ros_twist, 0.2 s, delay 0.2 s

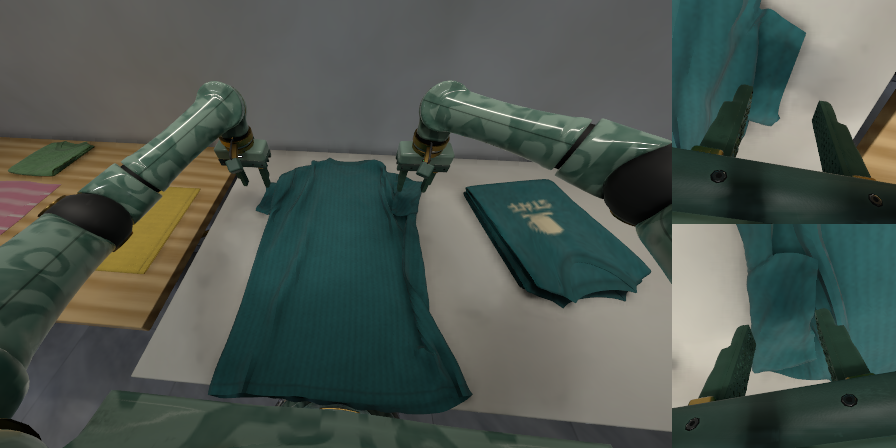R 616 -153 96, 10 -1 -99, -1 100 -1, 50. L 613 261 84, 10 1 -99, 0 100 1, 50. Base. Camera 165 6 489, 62 5 -78, 8 -100 0

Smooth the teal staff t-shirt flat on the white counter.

right_twist: {linear: {x: 0.019, y: 0.006, z: -0.010}, angular: {x: 0.00, y: 0.00, z: 0.00}}
right_gripper: {position: 0.050}
left_twist: {linear: {x: 0.008, y: 0.000, z: -0.018}, angular: {x: 0.00, y: 0.00, z: 0.00}}
left_gripper: {position: 0.047}
cmd_vel: {linear: {x: 0.000, y: 0.000}, angular: {z: 0.00}}
